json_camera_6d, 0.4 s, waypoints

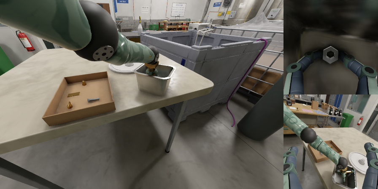R 202 -240 98, -96 -8 25, 21 -81 54, 83, tips 0 -49 96, 0 49 97. L 58 -67 537, 14 49 86, 95 18 -26, 18, tips 0 14 96, 0 -15 97. Camera 293, 0 -80 -61
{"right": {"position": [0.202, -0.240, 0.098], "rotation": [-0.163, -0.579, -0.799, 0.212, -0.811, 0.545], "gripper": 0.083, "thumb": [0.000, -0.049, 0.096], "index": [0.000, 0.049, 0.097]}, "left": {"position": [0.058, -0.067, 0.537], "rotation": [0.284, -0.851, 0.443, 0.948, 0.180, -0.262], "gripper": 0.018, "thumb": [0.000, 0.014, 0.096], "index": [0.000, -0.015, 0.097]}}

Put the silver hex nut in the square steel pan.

{"right": {"position": [0.202, -0.240, 0.098], "rotation": [-0.164, -0.578, -0.799, 0.211, -0.812, 0.544], "gripper": 0.083, "thumb": [0.000, -0.049, 0.096], "index": [0.000, 0.049, 0.097]}, "left": {"position": [0.058, -0.067, 0.537], "rotation": [0.283, -0.850, 0.443, 0.948, 0.180, -0.262], "gripper": 0.031, "thumb": [0.000, 0.022, 0.096], "index": [0.000, -0.020, 0.097]}}
